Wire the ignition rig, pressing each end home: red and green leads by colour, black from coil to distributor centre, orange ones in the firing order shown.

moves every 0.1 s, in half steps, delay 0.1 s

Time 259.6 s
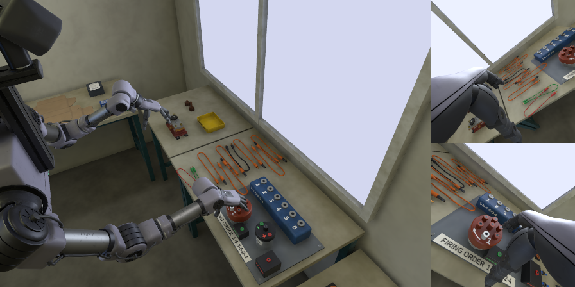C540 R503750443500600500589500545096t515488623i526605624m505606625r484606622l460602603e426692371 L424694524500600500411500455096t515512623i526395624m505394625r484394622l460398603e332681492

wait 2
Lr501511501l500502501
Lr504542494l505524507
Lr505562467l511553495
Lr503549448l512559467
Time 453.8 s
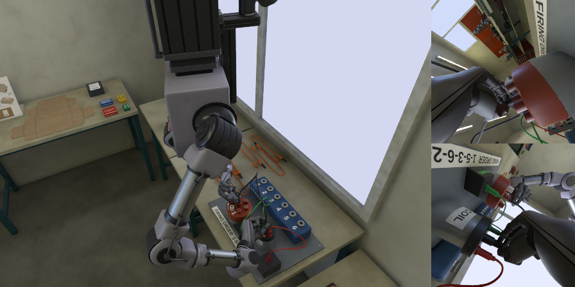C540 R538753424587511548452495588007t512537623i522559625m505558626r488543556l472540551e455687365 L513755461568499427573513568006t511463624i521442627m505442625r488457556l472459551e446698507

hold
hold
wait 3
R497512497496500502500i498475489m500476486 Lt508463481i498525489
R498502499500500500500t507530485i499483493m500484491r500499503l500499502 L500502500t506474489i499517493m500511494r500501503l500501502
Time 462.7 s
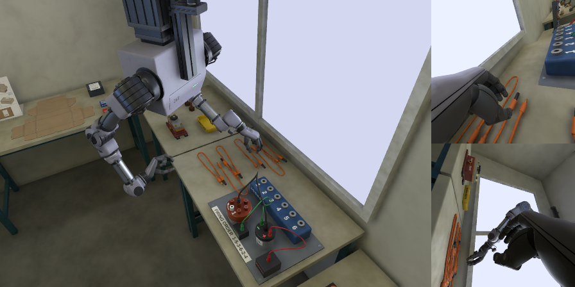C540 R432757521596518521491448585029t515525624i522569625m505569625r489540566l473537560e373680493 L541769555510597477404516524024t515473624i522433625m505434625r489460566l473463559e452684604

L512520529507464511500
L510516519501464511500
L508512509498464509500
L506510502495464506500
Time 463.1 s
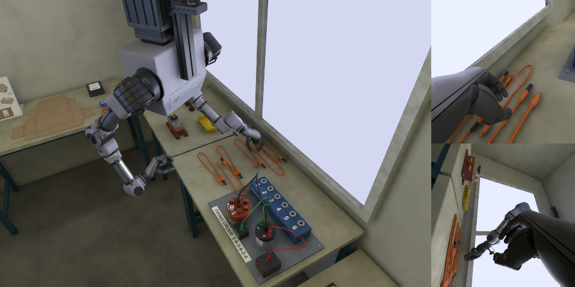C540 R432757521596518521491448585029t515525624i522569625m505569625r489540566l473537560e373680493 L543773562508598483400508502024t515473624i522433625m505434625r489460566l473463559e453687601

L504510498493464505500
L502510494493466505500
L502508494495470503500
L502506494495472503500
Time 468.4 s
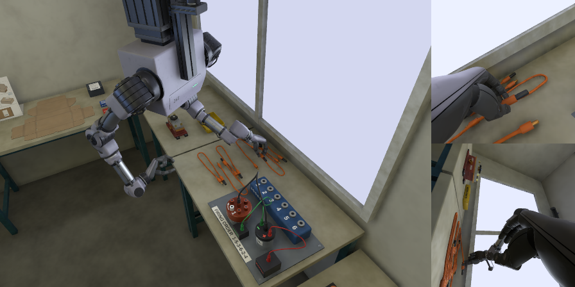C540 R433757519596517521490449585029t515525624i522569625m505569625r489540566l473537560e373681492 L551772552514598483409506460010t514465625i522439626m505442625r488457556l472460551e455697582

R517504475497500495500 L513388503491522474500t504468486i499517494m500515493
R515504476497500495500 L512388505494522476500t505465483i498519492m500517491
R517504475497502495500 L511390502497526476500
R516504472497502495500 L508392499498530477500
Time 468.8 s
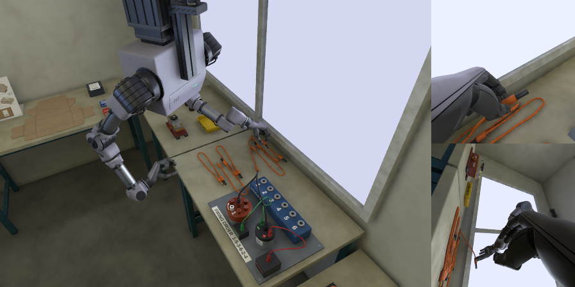C540 R437758514597514521488451586029t515525624i522569625m505569625r489540566l473537560e374683489 L554749553527593475406520474009t514465625i522440626m505442625r488457556l472460551e450689594

R514504475497500495500 L502406494502534483500
R513504479 L495422490505536485500
R511502481497500497500 L490440484508536488500
R512502484497502497500 L483454483509538489500
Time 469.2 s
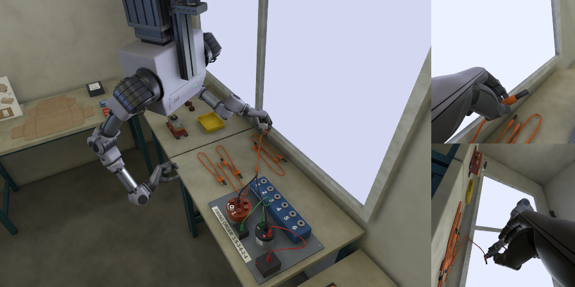C540 R439758510597511520487453587029t515525624i522569625m505569625r489540566l473537560e375685486 L555733552531590470405531494009t514465625i522440626m505442625r488457556l472460551e453678612

R510502482498502496500 L483468480511538491500
R510502485498500496500 L482478482512538492500
R509502487 L482484482512536492500
R509502487497500497500 L480490480512536492500
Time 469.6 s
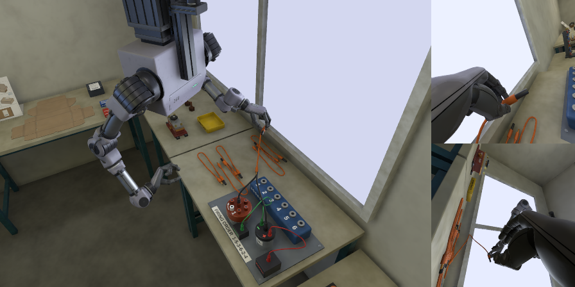C540 R442759506598509520486455588029t515525624i522569625m505569625r489540566l473537560e376686484 L551725548529591469410537524009t514465625i522440626m505442625r488457556l472460551e461668624

R509502487 L480496483513536490500
R509502484497500497500 L480500483515536489500
R509502484 L482506484515536489500t504468485i499517493m500515492e525488514
R510502485498500496500 L482508484513534490500t503474489i499514495m500512494e519492508
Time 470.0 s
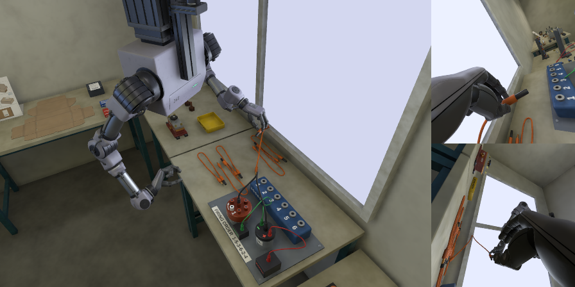C540 R443759503598508520486456589029t515525624i522569625m505569625r489540566l473537560e376687482 L547724545528592471420539546009t514465625i522440626m505442625r488457556l472460551e469662631

R509502484 L477508483511534491500e515494507
R512502484498500496500 L475508483511536491500e512494505
R511502481 L472510484509538492500
R513502479497502497500 L469508481507538492500t504471487i499516494m500514493
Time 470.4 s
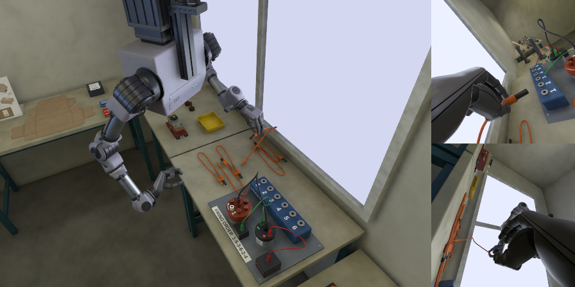C540 R446759500598505520484458589029t515525624i522569625m505569625r489540566l473537560e378689480 L542726541527592472440539570009t514465625i522440626m505442625r488457556l472460551e471661632

R514502480497502497500 L463506482505540494500t504472489i499515495m500513494
R511500481498500496500 L460504482502538494500t504469487i499516494m500515493
R511502481498500496500 L460502482502538494500t503473489i499515495m500513494
R511502481497500497500 L460500482502538494500t504469486i499517493m500515492
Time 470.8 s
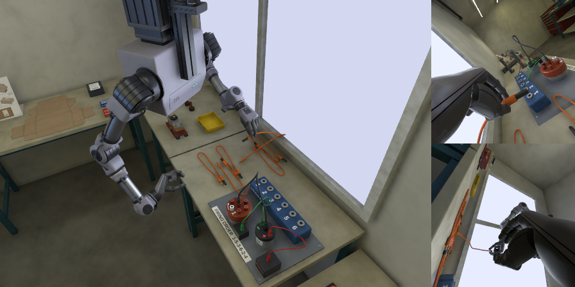C540 R448759496598503519484460590029t515525624i522569625m505569625r489540566l473537560e379690477 L534727537524592468463539584009t515465625i522440626m505442626r488457556l472460551e474660633

R512502484497500497500 L459496483502540491500t503472488i499515494m500514493
R512500484498500496500 L461494485501540490500t504469486i499517493m500515492
R510500485498500496500 L463494484501538490500t504470487i499516494m500514493
R509500487497500497500 L465492486500536487500t504472488i499515494
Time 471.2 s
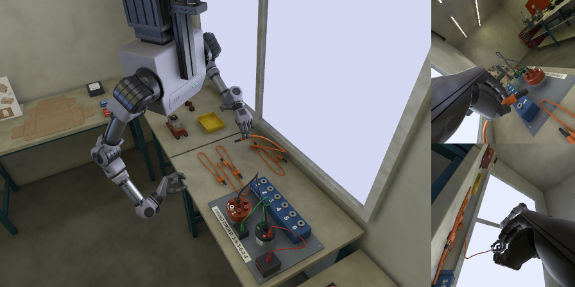C540 R450760492598502519483461591029t515525624i522569625m505569625r489540566l473537560e380692475 L527726534521591464487539591009t515465625i522440626m505442625r488457556l472460551e476659633

R509500489497500497500 L468492485499536486500t504469487i499517494m500515493
R507500492 L469492487499536486500t504470487i499516494m500514493
R508500491500500497500 L472490487497536485500t503472488i499515494
R508500491 L472490489497536485500t503474489i499514495m500513494
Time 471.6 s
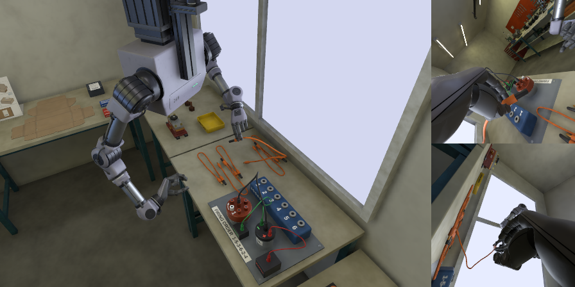C540 R452760490598500519482463591029t515525624i522569625m505569625r489540566l473537560e381692474 L519725530520589459517538591009t515465625i522440626m505442626r488457556l472460551e478660634

R507500492497500497500 L472490489496536483500
R505500494 L474490488496534483500
R505500497498502499500 L474488488494534482500
R504500495500502497500 L474488488493536484500
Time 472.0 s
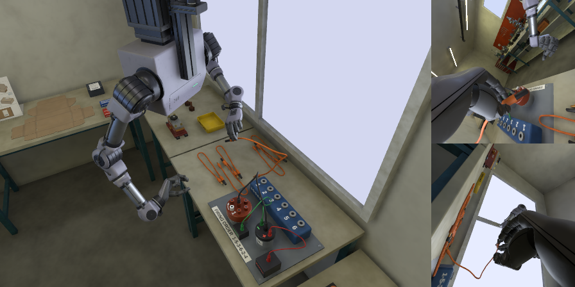C540 R454760488598499519482465592029t515525624i522569625m505569625r489540566l473537560e382693473 L513722528519585451543537582009t514465625i522440626m505442626r488457556l472460551e480661633

R505500497 L474488491493536484500
R505500497 L475488489492534485500t504472488i499515494m500514493
R506502500498500499500 L474486488490534484500t503473490i499514495m500513494
R506502500 L472486489489534485500t504472488i499515494m500514493
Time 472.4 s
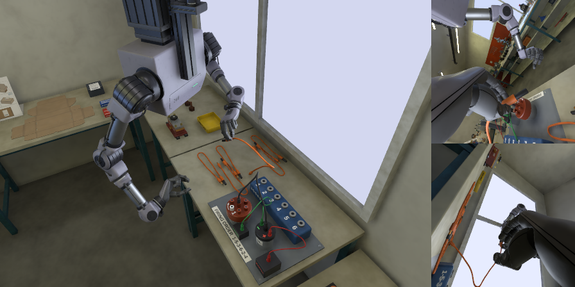C540 R455760488598498518482465592029t515525624i522569625m505569625r489540566l473537560e383694472 L508720525516580442566534566009t515465625i522440626m505442626r488457556l472460551e481664632

R506500500 L474486491489534485500t503473489i499514495m500513494
R504500501500500497500 L472486492489536485500t503472488i499515494m500514493
R504500501 L475484492486534485500t504468486i499517494m500515492
R504500501498500499500 L474484493486534485500t503473489i499514495m500513494
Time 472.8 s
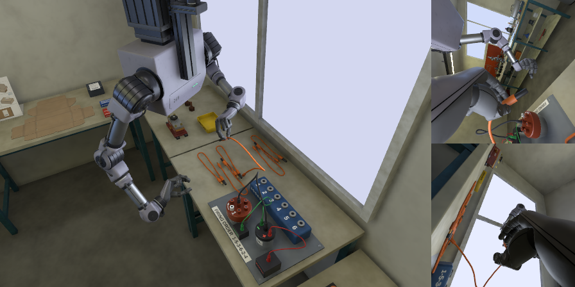C540 R455760488598497518482466592029t515525624i522569625m505569625r489540566l473537560e384694472 L503717523510575434582531548009t515465625i522440626m505443626r488457556l472460551e480668629

R504500501498500499500 L474484493485534487500
R504500501 L474484493486534488500t503471488i499515494m500514493
R506500500500500497500 L475484495486534488500t504468486i499517494m500515492
R506500500 L475484495485534487500t503471488i499515494m500514493
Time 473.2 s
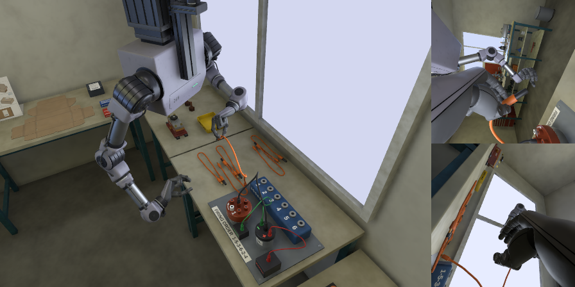C540 R456760488598496518481467592029t515525624i522569625m505569625r489540566l473537560e384695473 L497713521501567426593526524009t515465625i522440626m505443626r488457556l472460551e479674625

R504500501498500499500 L474484496485534487500t504468486i499517494m500515492
R504500501498500499500 L476484498484532488500t505465484i498519493m500517491
R504500501 L477484499484532488500t503472489i499515495m500513494
R504502501498500499500 L480484499484530488500t503473489
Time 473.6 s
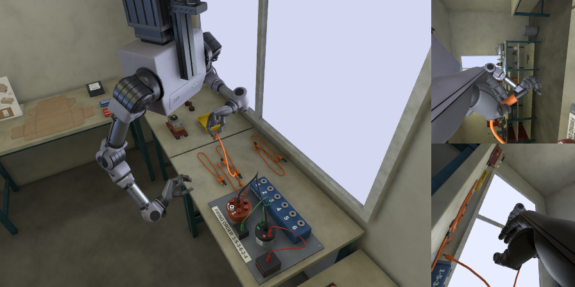C540 R458760488598494518481468593029t515525624i522569625m505569625r489540566l473537560e385695473 L491709520487558420598517496009t515465625i522440626m505443626r488457556l472460551e477680619

R504502501498500499500 L481484497485528490500
L483484498487526491500
R503500500500500497500 L484486500489524491500
L486488501489522491500
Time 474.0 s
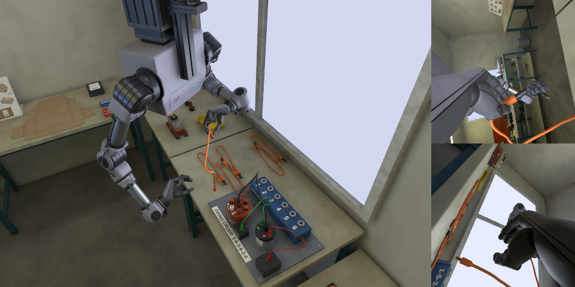C540 R458760488598494518481468593029t515525624i522569625m505569625r489540566l473537560e386695473 L487706520476552418597509478009t515465625i522440626m505443626r488457556l472460551e476685613

R503500500 L489490501490518494500
R503500500 L490492499491514495500
R503500500498500499500 L492494501493512496500
L494494500494510498500
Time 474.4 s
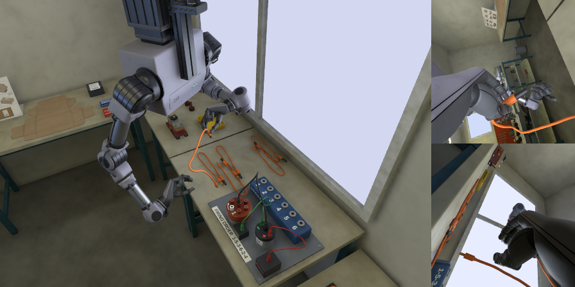C540 R459760488598492518480469593029t515525624i522569625m505569625r489540566l473537560e386696473 L484704520467547418593501464009t515465625i522440626m505443626r488457556l472460551e475689608

L497496500
hold
hold
hold
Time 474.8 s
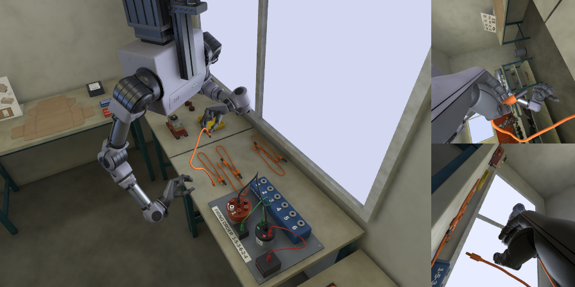C540 R459760488598492518480469593029t515525624i522569625m505569625r489540566l473537560e387696473 L483703520465546418592500461009t515465625i522440626m505443626r488457556l472460551e474690607

hold
hold
R502500501
hold
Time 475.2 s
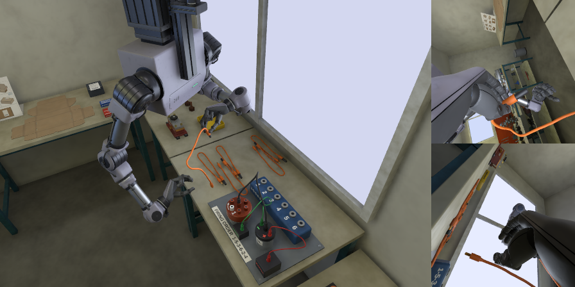C540 R459760488598492518480469593029t515525624i522569625m505569625r489540566l473537560e387696473 L483703520465546418592500461009t515465625i522440626m505443626r488457556l472460551e474690607

hold
hold
hold
hold
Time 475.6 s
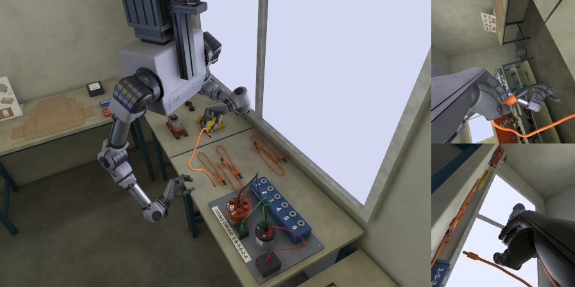C540 R459760489598492518480469593029t515525624i522569625m505569625r489540566l473537560e387696473 L483703520465546418592500461009t515465625i522440626m505443626r488457556l472460551e474690606

hold
hold
hold
hold
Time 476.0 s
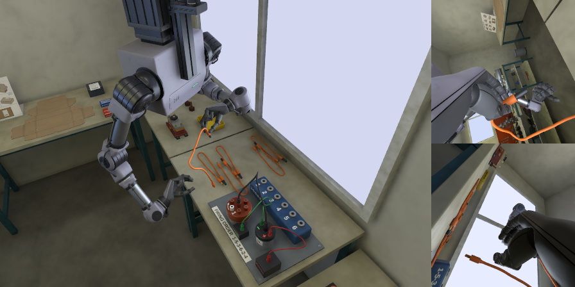C540 R459760489598492518480469593029t515525624i522569625m505569625r489540566l473537560e387696473 L483703520465546418592500461009t515465625i522440626m505443626r488457556l472460551e474690607

hold
hold
hold
hold
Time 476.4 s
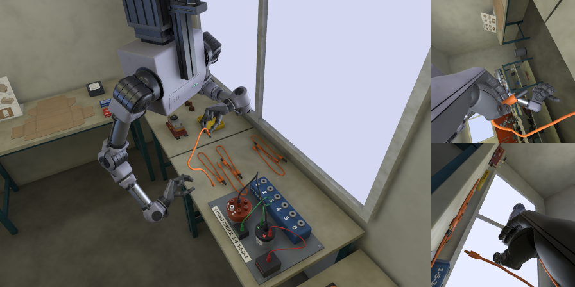C540 R459760489598492518480469593029t515525624i522569625m505569625r489540566l473537560e387696473 L483703520465546418592500461009t515465625i522440626m505443626r488457556l472460551e474690607

hold
hold
hold
hold
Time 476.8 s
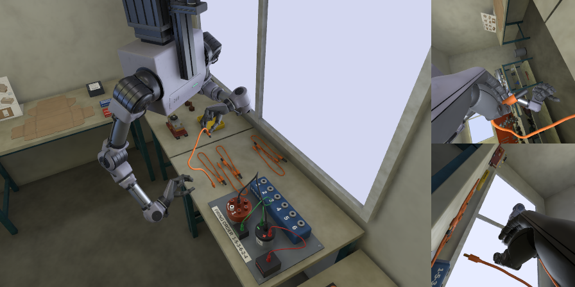C540 R459760489598492518480469593029t515525624i522569625m505569625r489540566l473537560e387696473 L483703520465546418592500461009t515465625i522440626m505443626r488457556l472460551e474690607

hold
hold
hold
hold
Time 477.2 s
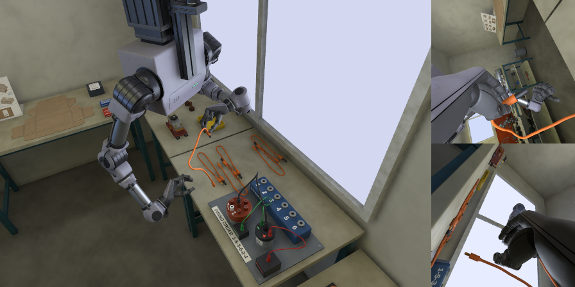C540 R459760489598492518480469593029t515525624i522569625m505569625r489540566l473537560e387696473 L483703520465546418592500461009t515465625i522440626m505443626r488457556l472460551e474690607

hold
hold
hold
hold
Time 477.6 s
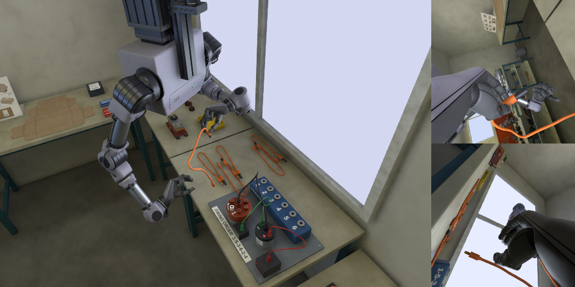C540 R459760489598492518480469593029t515525624i522569625m505569625r489540566l473537560e387696473 L483703520465546418592500461009t515465625i522440626m505443626r488457556l472460551e474690607

hold
hold
hold
hold
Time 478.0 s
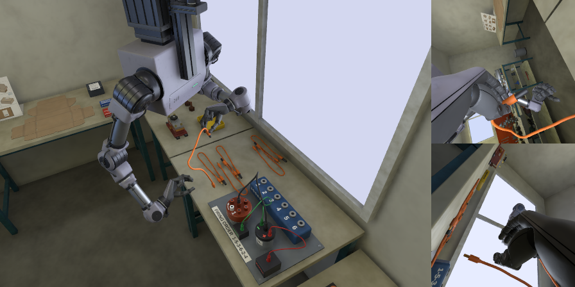C540 R459760489598492518480469593029t515525624i522569625m505569625r489540566l473537560e387696473 L483703520465546418592500461009t515465625i522440626m505443626r488457556l472460551e474690607

hold
hold
hold
hold
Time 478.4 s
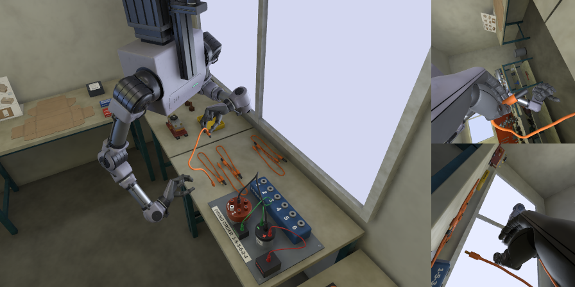C540 R459760489598492518480469593029t515525624i522569625m505569625r489540566l473537560e387696473 L483703520465546418592500461009t515465625i522440626m505443626r488457556l472460551e474690607

hold
hold
hold
hold
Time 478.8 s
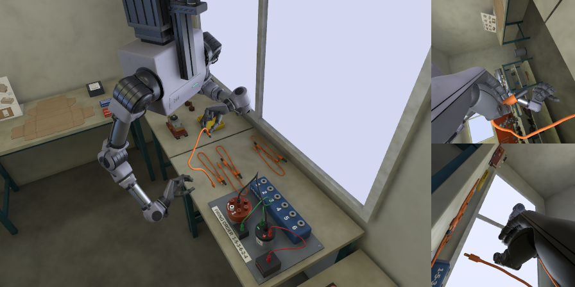C540 R459760489598492518480469593029t515525624i522569625m505569625r489540566l473537560e387696473 L483703520465546418592500461009t515465625i522440626m505443626r488457556l472460551e474690607

hold
hold
hold
hold
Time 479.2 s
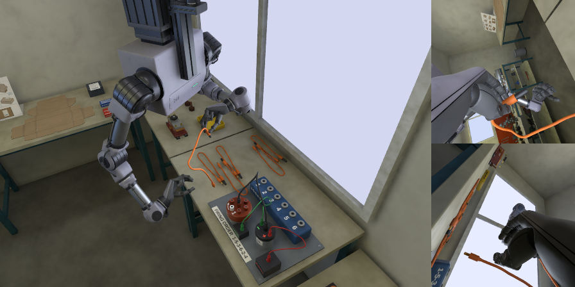C540 R459760489598492518480469593029t515525624i522569625m505569625r489540566l473537560e387696473 L483703520465546418592500461009t515465625i522440626m505443626r488457556l472460551e474690607

hold
hold
hold
hold
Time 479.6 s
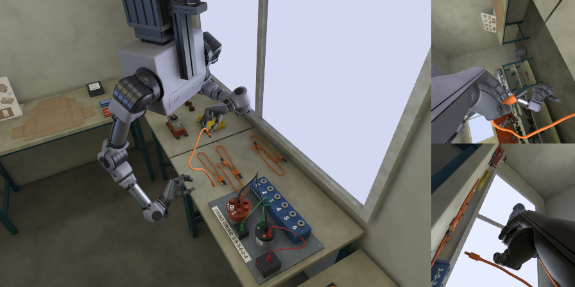C540 R459760489598492518480469593029t515525624i522569625m505569625r489540566l473537560e387696473 L483703520465546418592500461009t515465625i522440626m505443626r488457556l472460551e474690607

hold
hold
hold
hold
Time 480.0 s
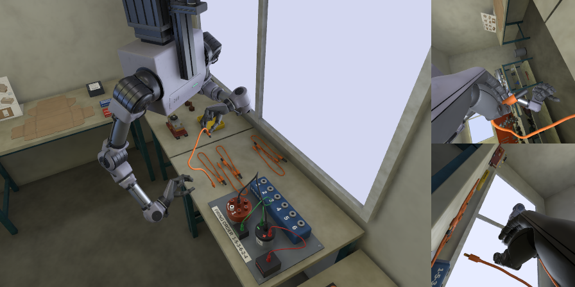C540 R459760489598492518480469593029t515525624i522569625m505569625r489540566l473537560e387696473 L483703520465546418592500461009t515465625i522440626m505443626r488457556l472460551e474690607

hold
hold
hold
hold
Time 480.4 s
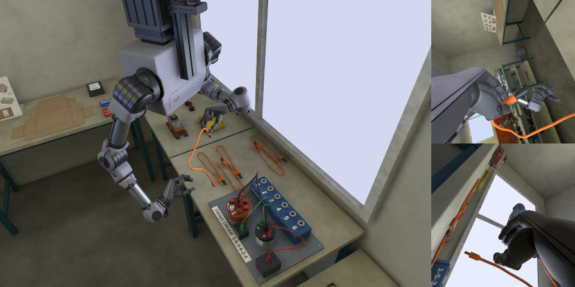C540 R459760489598492518480469593029t515525624i522569625m505569625r489540566l473537560e387696473 L483703520465546418592500461009t515465625i522440626m505443626r488457556l472460551e474690607

hold
hold
hold
hold
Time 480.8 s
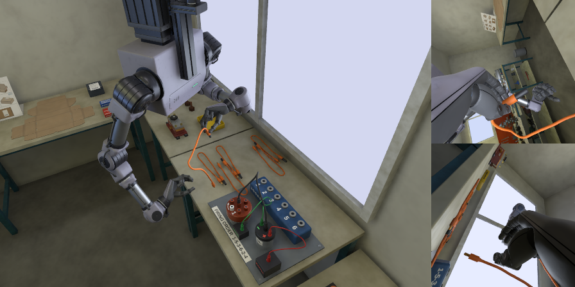C540 R459760489598492518480469593029t515525624i522569625m505569625r489540566l473537560e387696473 L483703520465546418592500461009t515465625i522440626m505443626r488457556l472460551e474690607

hold
hold
hold
hold
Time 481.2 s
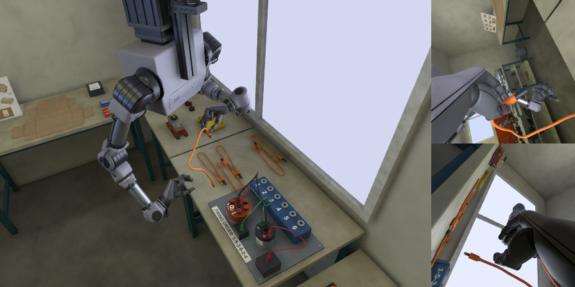C540 R459760489598492518480469593029t515525624i522569625m505569625r489540566l473537560e387696473 L483703520465546418592500461009t515465625i522440626m505443626r488457556l472460551e474690607

hold
hold
hold
hold
hold
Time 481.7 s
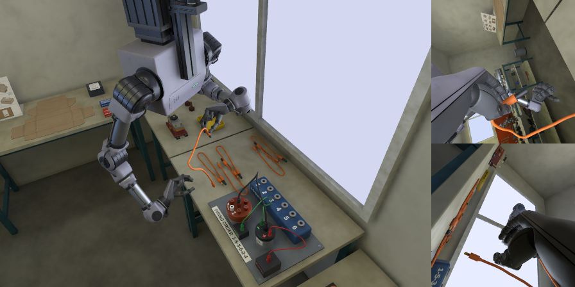C540 R459760489598492518480469593029t515525624i522569625m505569625r489540566l473537560e387696473 L483703520465546418592500461009t515465625i522440626m505443626r488457556l472460551e474690607

hold
hold
hold
hold
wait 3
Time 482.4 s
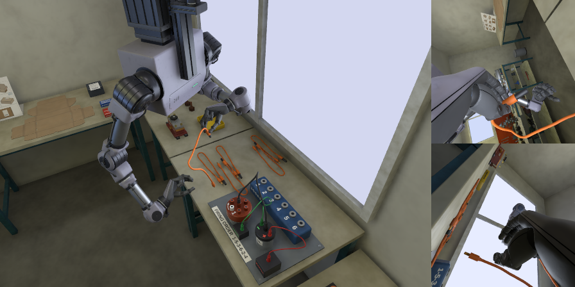C540 R459760489598492518480469593029t515525624i522569625m505569625r489540566l473537560e387696473 L483703520465546418592500461009t515465625i522440626m505443626r488457556l472460551e474690607

hold
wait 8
R517504502497500500500
R537508503494500498500
R558512503491500498500
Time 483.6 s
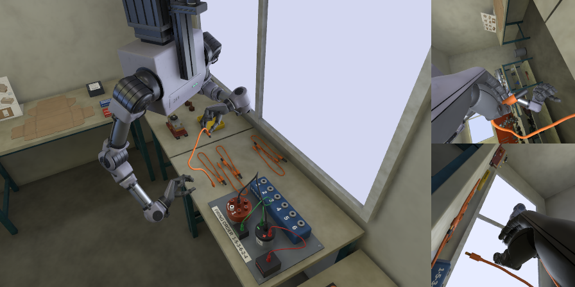C540 R461760489598492518480470593029t515525624i522569625m505569625r489540566l473537560e387696473 L483703520465546418592500461009t515465625i522440626m505443626r488457556l472460551e474690607

R567516505491500498500
R566516504491500498500
R561514505491500498500
R553506506
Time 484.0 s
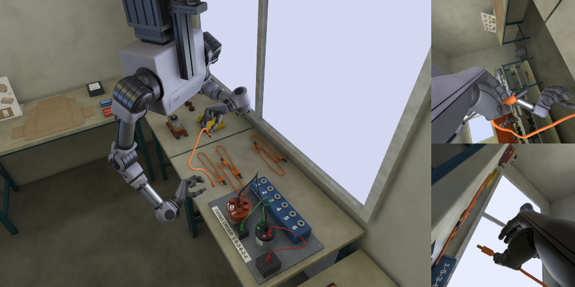C540 R474763490598491519480477595029t515525624i522569625m505569625r489540566l473537560e396700475 L483703520465546418592500461009t515465625i522440626m505443626r488457556l472460551e474690607

R543498505497500500500
R533496505
R523496504
hold
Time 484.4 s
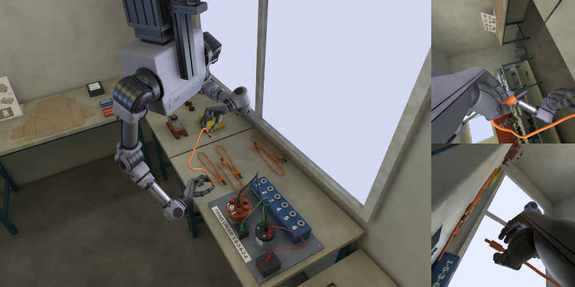C540 R482763491598491519479479596029t515525624i522569625m505569625r489540566l473537560e401702476 L483703520465546418592500461009t515465625i522440626m505443626r488457556l472460551e474690607

R504498501
hold
Rt500503500i500497500m500497500
Rt500505500i500496500m500495500
Ri500496500m500495500
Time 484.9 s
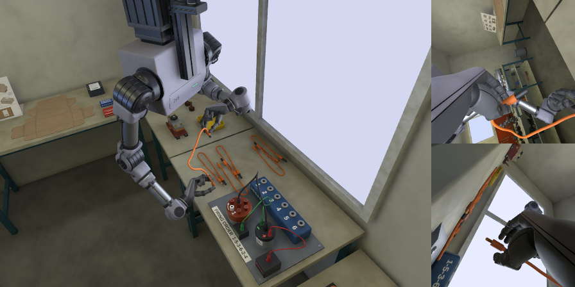C540 R483763491598491519479479595028t515525624i522568625m505568625r489540566l473537560e402702477 L483703520465546418592500461009t515465625i522440626m505443626r488457556l472460551e474690607

Rt500504500i500496500m500495500
Rt500504500i500496500m500495500
Ri500496500m500495500
Rt500504500i500496500m500495500
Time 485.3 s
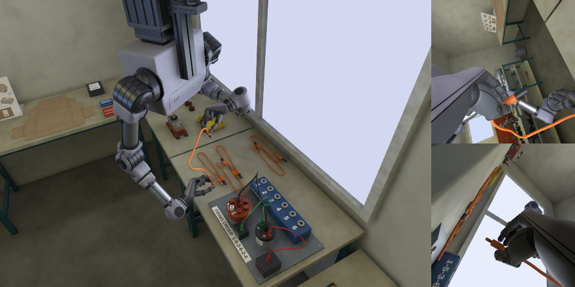C540 R483763491598491519479479595016t515531624i522563625m505562625r489540566l473537560e402702477 L483703520465546418592500461009t515465625i522440626m505443626r488457556l472460551e474690607

Rt499504500i500496500m500495500
Rt499500500i500495500m500495500
Rt500505498i500498499m500498498
Rt502515495i500495498m500495497r500500497l500500498
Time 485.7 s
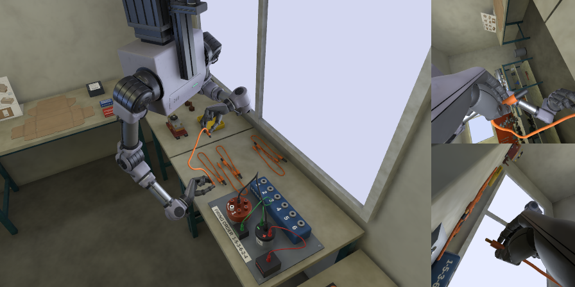C540 R483763491598491519479479595011t515532625i521559626m505557626r489540566l473537560e402702477 L483703520465546418592500461009t515465625i522440626m505443626r488457556l472460551e474690607

Rt503524491i499492496m500492495
Rt502523491i499489496m500490495r500500497l500500497
Rt502522492r500500497
Rr500500497l500500498
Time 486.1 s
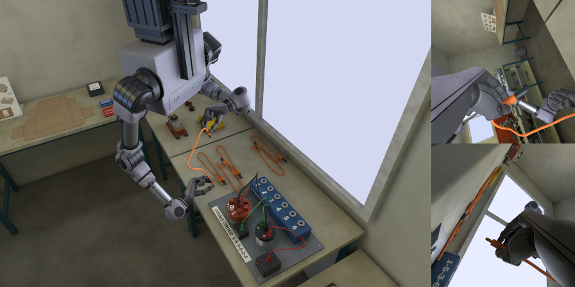C540 R483763491598491519479479595008t515535624i522559625m505557625r489540563l473537558e402702477 L483703520465546418592500461009t515465625i522440626m505443626r488457556l472460551e474690607

Rr500500497l500500498
Rm500489495r500501497l500500498
hold
Rr500501498l500501498
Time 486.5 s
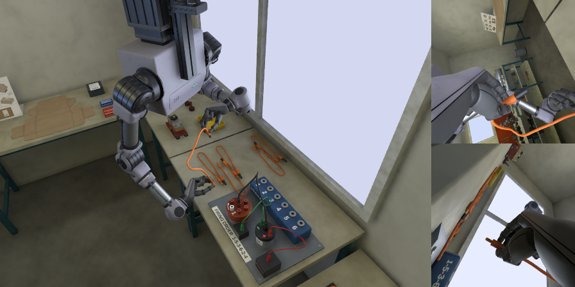C540 R483763491598491519479479595008t515535624i522559625m505557625r489541559l473537555e402702477 L483703520465546418592500461009t515465625i522440626m505443626r488457556l472460551e474690607

R493496499500502497500 L500502497496498502500t503475490i499514495m500512494
R479488497502504494500i499488496r500501498l500501498 L501506493490496505500t503476491i499513495
R460478495504508493500 L501510490484490507500t503477492m500511495
R444468492505512488500 L502516486477486509500t502478492i499512496
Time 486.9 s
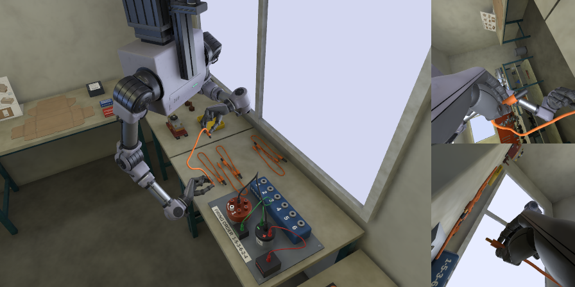C540 R482762491598489518480478596008t515535624i522559625m505557625r488542557l473538553e400701477 L483704519465543417592500462009t515465625i522440626m505443626r488457556l472460551e473690607

R434460491505516485500r500501499l500501499 L502518486472482511500t503477492
R430456490506518484500 L503518484471480512500t503475490i499513495m500512494
R427454490506518484500 L505518485470478511500t503473490i499514495m500513494
R427454490505518485500 L503518487470478511500t503472489
